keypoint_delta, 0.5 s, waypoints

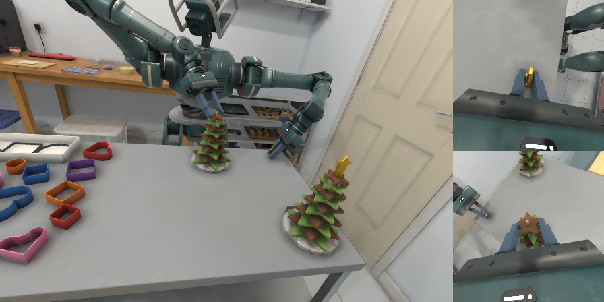R -5 221 614, 57 70 -42, -60 0 -80, 42. L 235 386 693, -50 87 -6, -11 1 99, 16. Base. Camera 1205, 7 50 86, 99 -15 0

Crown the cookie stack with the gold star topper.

R453468514511499515490499486 L471435491500499491501499500 B500500500
